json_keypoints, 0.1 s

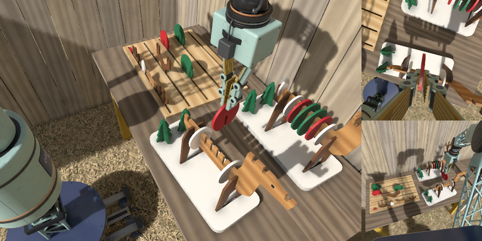R 691 -316 374, 1 1 -100, 21 -98 -1, 7. Base. Camera 336 -698 875, 31 57 -76, 89 -46 1
{"arm": {"points": [689.8, -317.5, 493.9, 688.1, -302.6, 374.1, 693.9, -328.9, 373.8]}, "base": [0.0, 0.0, 0.000]}

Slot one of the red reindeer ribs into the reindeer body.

{"arm": {"points": [668.6, -360.1, 494.6, 667.6, -350.2, 374.6, 670.2, -370.2, 374.6]}}
